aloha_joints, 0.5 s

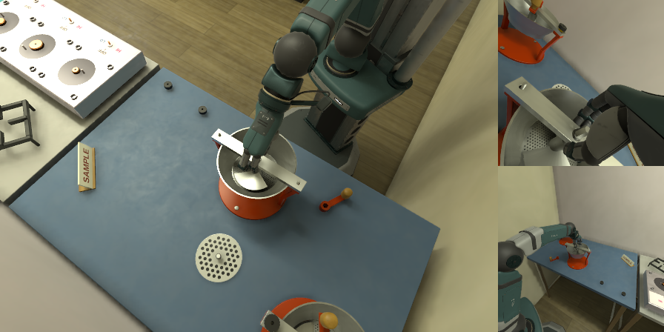R joints -21 14 87 41 -1, 606 221 177, 1 0 -100, 93 36 1, 29, tips 14 23 124, 20 67 126, 4 68 125. Torso joints 474. Camera 799 433 741, -26 -34 -90, -83 56 3
[-0.359, 0.246, 1.521, 0.720, -0.009, 0.31, 0.014, 0.023, 0.124, 0.020, 0.067, 0.126, 0.004, 0.068, 0.125, 0.474]

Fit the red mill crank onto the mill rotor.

[-0.360, 0.244, 1.504, 0.738, -0.009, 0.37, 0.015, 0.021, 0.124, 0.021, 0.072, 0.125, 0.004, 0.072, 0.125, 0.474]
